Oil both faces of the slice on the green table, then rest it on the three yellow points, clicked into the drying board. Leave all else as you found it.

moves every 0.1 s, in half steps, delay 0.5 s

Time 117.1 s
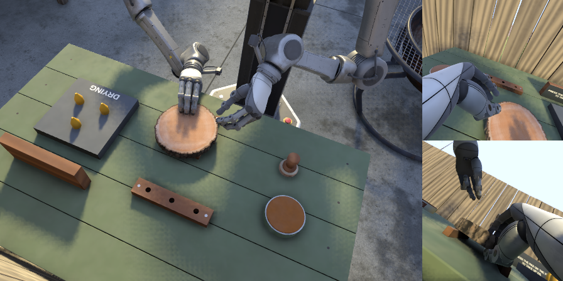C558 R492690395491549413496413452027t515528633i524571635m506572635r489570632e436651498 L520663372424564486482501598018t516466634i526432635m507432635r489457572e628671429

R500428480t505546477m500486494e478478490 L513494500t498510500i500489500m500489500
R496416478t505546477i499471487m500489496e474472486 Lt499508499m500492500
R489404476t505547476i496474488e472468487 Lt499505500
R475402490t505547476e464460499
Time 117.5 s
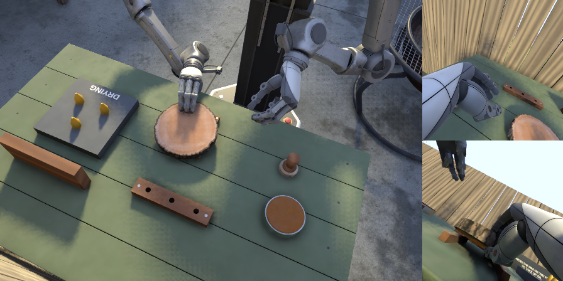C558 R492687394491548413496412452024t515530632i521570635m506570634r489568632e435650498 L536657371427564474467501594024t515469634i526429635m507429635r489457572e634671435

R461406501t504545477i496473487m500489495r500491497e458450509
R442420512496502500500t504546477i493475488r500490496e455442521
R426436517496506500500t504546477r500489496e457438531
R415462517496512500500t504546476i490477489e464446537
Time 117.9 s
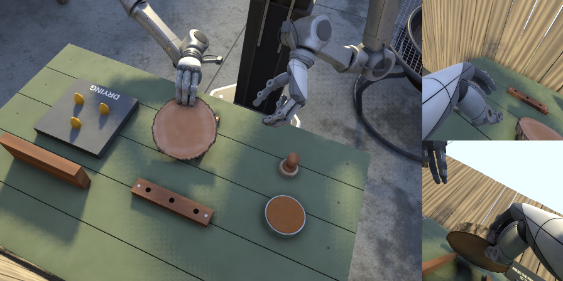C558 R491672389491550414495414450020t515530632i524567635m506567634r489565631e431646497 L539656371428564472464501593048t513481634i526417635m507417635r489457572e635671437

R409482518495516503500t505547476i487479490r500488495e474454539
R406494520495516503500t505547476r500487495e478458539
R404496521496518502500t505546476i490475488r500488495e482458537
R406498522496518502500t505545477i495472486r500491497e485462534
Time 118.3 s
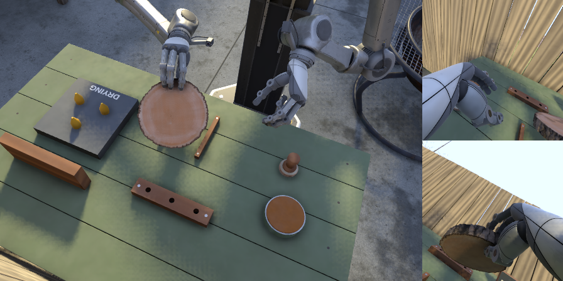C558 R481654389491551414494414450020t515529633i534564634m506567634r489568632e422635499 L539656371428564472464501593050t513483634i526417635m507416635r489457572e635671437

R408498521496518502500t504545477i498471486e488464530
R408498521496516502500t504545477e489466529
R406498520496516502500t504545477r500491496e491468524
R407508519496514502500t504545477e491470519
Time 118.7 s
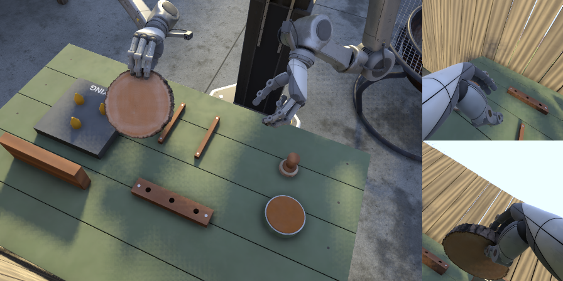C558 R460651393482549415490413452021t515530632i525567635m505567634r489566631e416624507 L539656371428564472464501593050t513483634i526417635m507416635r489457572e635671437

R412518519496512502500t504545477e495478518
R426524517t504545477e498486510
R444524513t503545477
R471514509498502501500t503545477
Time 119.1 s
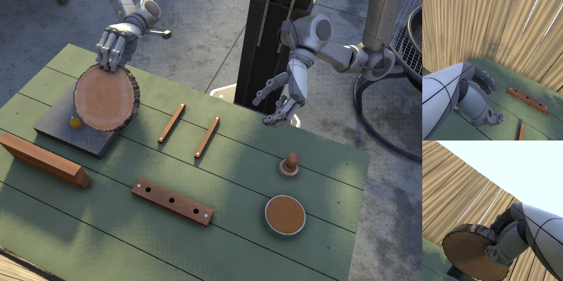C558 R439651397472548417485412454021t515530632i524567635m506567634r489566631e412615515 L539656371428564472464501593050t513483634i526417635m507416635r489457572e635671437

Rt503545477
Rt503545477
Rt503545477
R503496501t503545477
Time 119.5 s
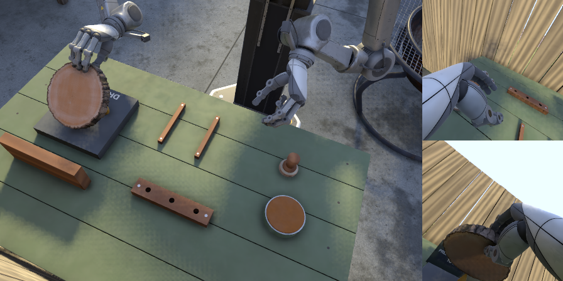C558 R421656401466547418482412457021t515530632i524567635m506567634r488565631e411609519 L539656371429564471464501593050t513483634i526417635m507416635r489457572e635671437

Rt503545477
Rt502545477 L503500501
Rt502545477 L504500500
Rt502545477
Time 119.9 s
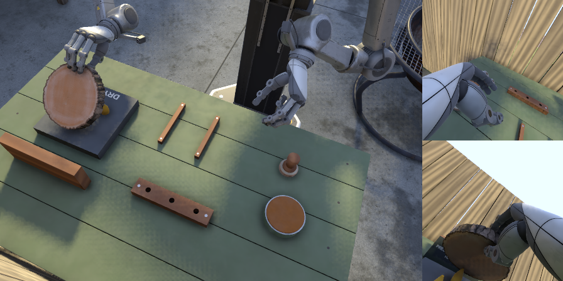C558 R419657401466547419482412457021t515530632i524567635m506567634r488565631e411609519 L539656371429564471464501593050t513483634i526417635m507416635r489457572e635671438

Rt502545477
Rt502545477
Rt502545477
R506502504t502545477
R511516508t501545478
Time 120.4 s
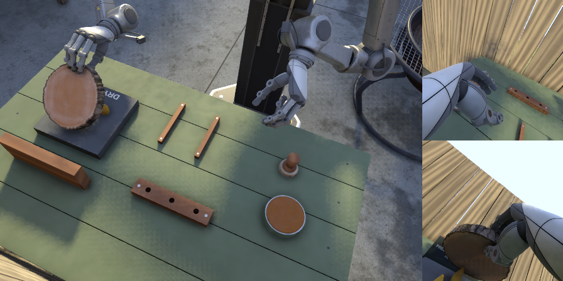C558 R418657401466547419481412457021t515530632i524567635m506567634r488565631e411609519 L539656371429564471464501593050t513483634i526417635m507416635r489457572e635671438

R515526513t501545478
R513530518503500501500t501545477m501490495
R512530521t501547476i497473487m501492496r501493497
R512532521504500498500t502548476i497475488m500493497r501494498
R512534521505500497500t502548475i497476489m499494498
R508536518507500497500t502549475r500495499
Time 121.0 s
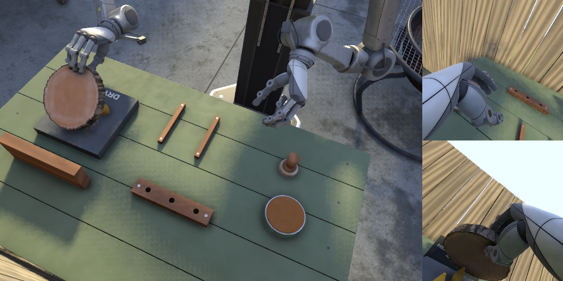C558 R419660402466547419482412457021t515530633i524567635m506566634r488565630e412612519 L539656371429564471464501593050t513483634i526417635m507416635r489457572e635671438

R507536514509500496500t499528491i496488496m500497499r500497499
R508534512t500501500i493502501m500499500r500497499e501506497
R507530510507500497500t500502499i494502501m500498499
R503524507508500498500i498499500
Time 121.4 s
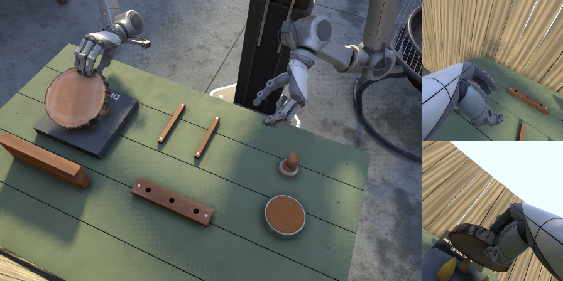C558 R421667406466547419482412456021t515528633i524565633m507565632r489563629e414615521 L539656371428564471464501593050t513483634i526417635m507416635r489457572e635671438

R502514504t501505499i499499500m500498499r500499499
R504506503i499500499m500499499
R503504501504500498500t501503499i499503500m500502500r500504500
R502504499t500500499i499509500m501508500r499510501
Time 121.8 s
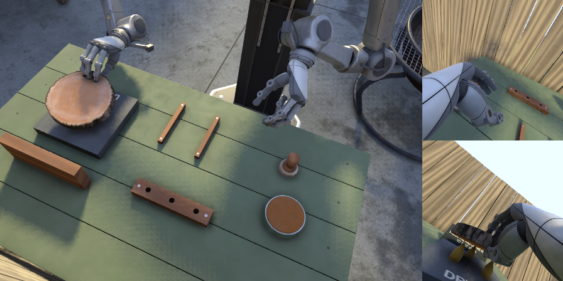C558 R423674409466550420481413454028t514523634i526566634m506567633r489566630e415618520 L539656371429564471464501593050t513483634i526417635m507416635r489457572e635671437

Rt500497500i500515501m500514502r499516501
R502502499t499494501i500519500m500519502r499518501
Ri501511500m500510501r500511501
R504498503i501501500m500502500r500504500
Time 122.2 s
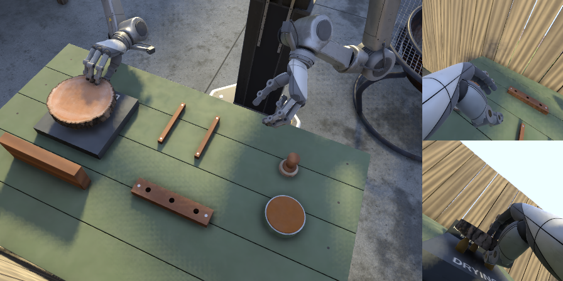C558 R423677409466551421481414453031t514521634i524568634m506569633r489566630e415619520 L539656371428564471464501593050t513483634i526417635m507416635r489457572e635671437

hold
hold
R504498503
hold
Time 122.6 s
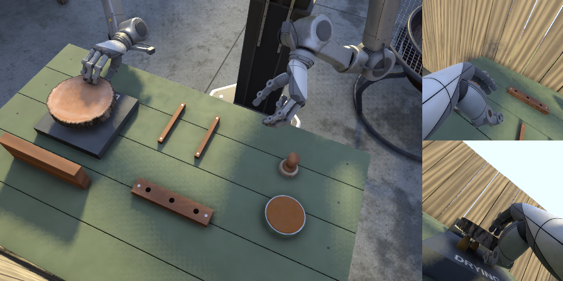C558 R423678409467553422480415451049t513519634i524584635m507584635r489582631e415619520 L539656371429564471464501593050t513483634i526417635m507416635r489457572e635671437

R506498513
R512498525
R517498536
R519496540
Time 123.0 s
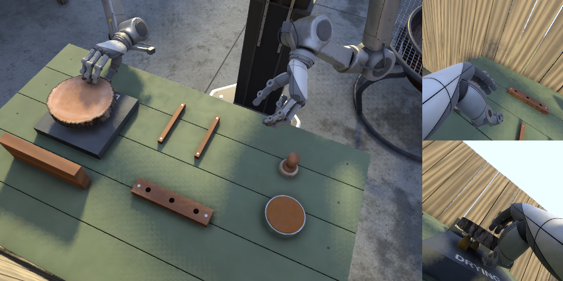C558 R423678409467553422480415451054t513516634i525586635m507586635r489586631e415619520 L539656371428564471464501593050t513483634i526417635m507416635r489457572e635671437

R521490545
R523474549
R524458551t500499500i500502501m500501501r500501500
R524442551e489446529
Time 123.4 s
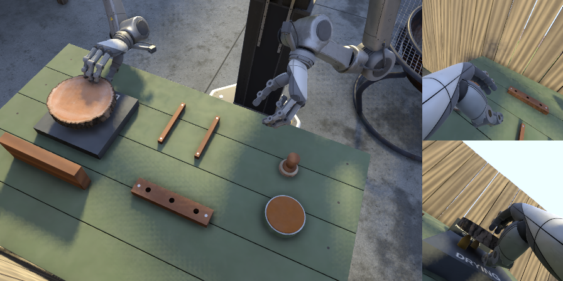C558 R424678412467553422480415451054t513516634i525585635m507586635r489586631e415618522 L539656371429564471464501593050t513483634i526417635m507416635r489457572e635671437

R524434551t500498500i500502500m500502500r500502500e489438527
R523432549e490436527
R520438543t500498500r500502500 L503498501
R517450536i500501500
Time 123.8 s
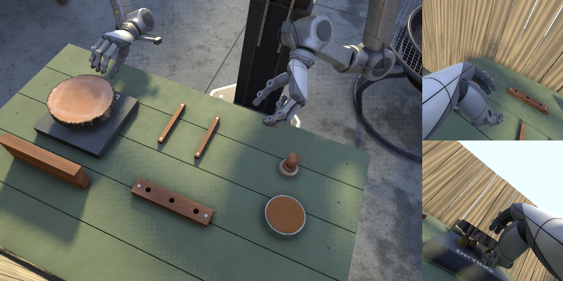C558 R428676422467553422480415451054t513516634i525585635m507586635r489586631e415615528 L539656371428564471464501593050t513483634i526417635m507416635r489457572e635671437

R513466523
R507484510
hold
hold
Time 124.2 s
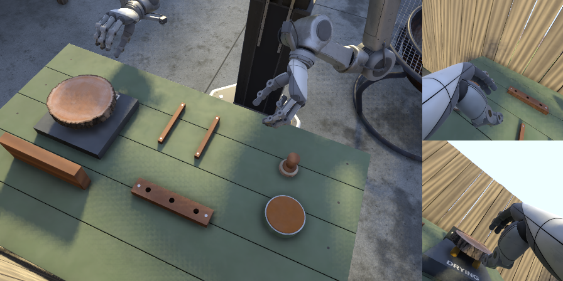C558 R432663432467553422480415451057t513514634i525588635m507588635r489588631e413602535 L539656371428564471464501593050t513483634i526417635m507416635r489457572e635671437

hold
hold
hold
hold
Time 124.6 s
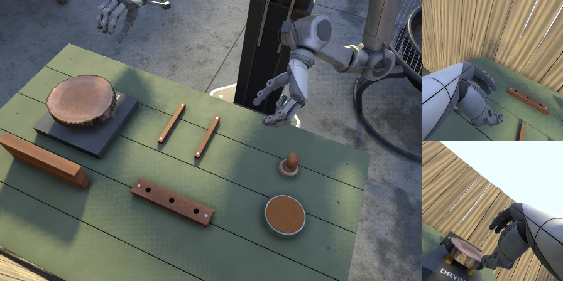C558 R435656437467553422480415451059t512513634i525589635m507588635r488589631e413595537 L539656371428564471464501593050t513483634i526417635m507416635r489457572e635671437

hold
hold
hold
hold
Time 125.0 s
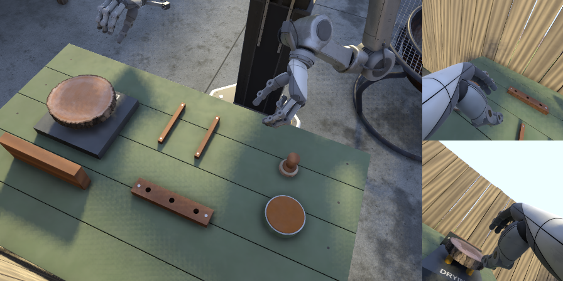C558 R435656437467553422480415451059t512513634i525589635m507588635r488589631e413595537 L539656371429564471464501593050t513483634i526417635m507416635r489457572e635671437

hold
hold
hold
hold
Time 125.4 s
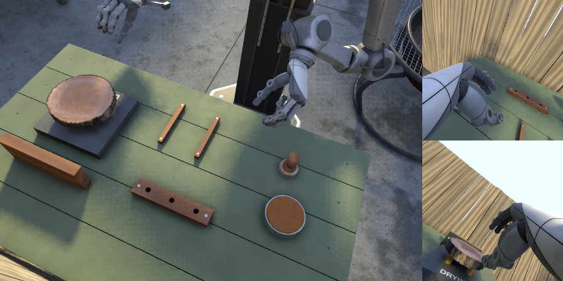C558 R435656437467553422480415451059t512513634i525589635m507588635r488589631e413595537 L539656371429564471464501593050t513483634i526417635m507416635r489457572e635671437

done
